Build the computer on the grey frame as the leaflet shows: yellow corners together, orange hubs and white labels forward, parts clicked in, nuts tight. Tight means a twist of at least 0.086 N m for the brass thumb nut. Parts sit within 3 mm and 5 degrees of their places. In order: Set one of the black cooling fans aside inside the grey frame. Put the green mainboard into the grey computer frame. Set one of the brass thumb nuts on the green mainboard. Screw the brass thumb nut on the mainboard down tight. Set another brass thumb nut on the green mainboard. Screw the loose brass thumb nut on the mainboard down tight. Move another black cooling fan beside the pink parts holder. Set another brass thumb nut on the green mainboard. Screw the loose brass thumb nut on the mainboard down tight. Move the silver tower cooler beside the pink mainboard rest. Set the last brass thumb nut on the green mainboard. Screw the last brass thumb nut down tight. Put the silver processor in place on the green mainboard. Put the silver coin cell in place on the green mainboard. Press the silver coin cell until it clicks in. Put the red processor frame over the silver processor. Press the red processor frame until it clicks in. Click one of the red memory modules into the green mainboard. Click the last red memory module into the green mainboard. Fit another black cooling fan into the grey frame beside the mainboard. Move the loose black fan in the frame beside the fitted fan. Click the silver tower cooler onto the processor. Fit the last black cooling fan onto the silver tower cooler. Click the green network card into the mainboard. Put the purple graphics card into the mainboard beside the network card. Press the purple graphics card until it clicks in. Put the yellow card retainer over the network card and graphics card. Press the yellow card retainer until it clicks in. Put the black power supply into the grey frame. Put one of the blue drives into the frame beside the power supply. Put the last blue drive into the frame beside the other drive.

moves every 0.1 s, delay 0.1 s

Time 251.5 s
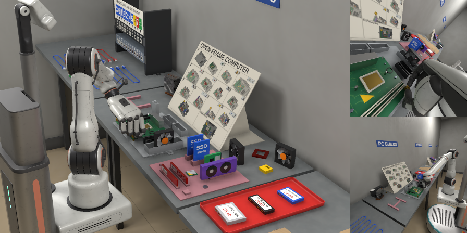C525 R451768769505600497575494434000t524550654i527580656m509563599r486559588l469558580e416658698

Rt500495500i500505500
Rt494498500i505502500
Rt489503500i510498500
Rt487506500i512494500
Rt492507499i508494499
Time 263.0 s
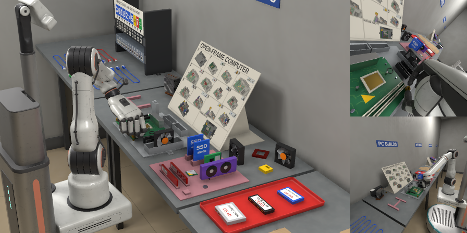C525 R451768770505600497575494434007t521546654i528585655m509563599r486559589l469558579e416658698

Rt491507500i509494500
Rt498508500i502493499
Rt505509498i496491497
Rt508510497i493489496
Rt509506498i495493497
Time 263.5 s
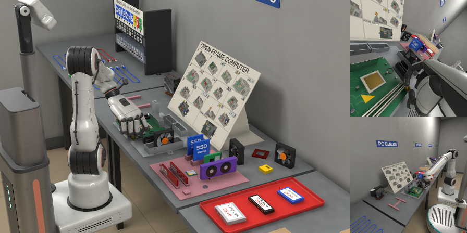C525 R451768770505600497575494434000t512555654i537576655m509563599r486559589l469558579e416658698

hold
Rt509506497i495494496
Rt510506496i495494495
Rt512506496i495494495
Rt513506496i496493495
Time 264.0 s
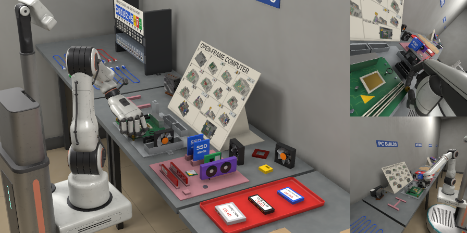C525 R451768769505600497575494434000t513554654i532578656m509563599r486559589l469558579e416658698

Rt513507496i496493496
Rt513508496
Ri499493496
Rt509497500i499503501
Rt508494500i499506501
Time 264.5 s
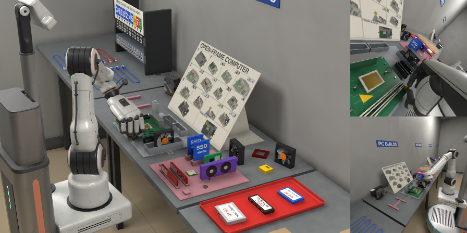C525 R451768769505600497575494434000t517552654i526579655m509563599r486559589l469558579e416658698

Rt507494500i499507501
Rt499497500i502504500
Rt491500500i507500500
Rt487504500i512496500
Rt488507500i511494500
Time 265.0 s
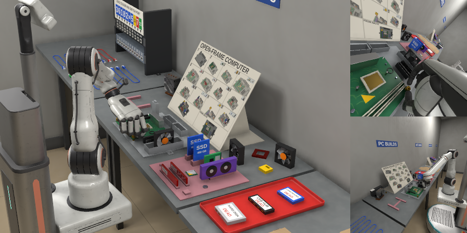C525 R451768770505600497575494434006t518546655i531585656m509563599r486559589l469558579e416658699

Rt495507499i505494499
Rt503509498i498492497
Rt508510497i494490496
Rt509507498i494492496
Ri495493497
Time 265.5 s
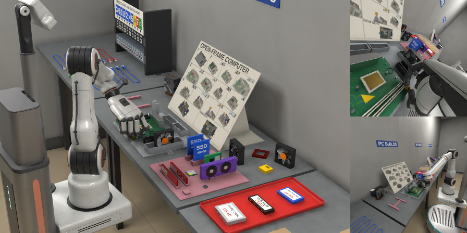C525 R451768770505600497575494434000t512555654i537576655m509563599r486559589l469558579e416658698

Rt509506497i495494496
Rt510506497
Rt512506496i495494495
Rt513506496i495493495
Rt514507496i495493495
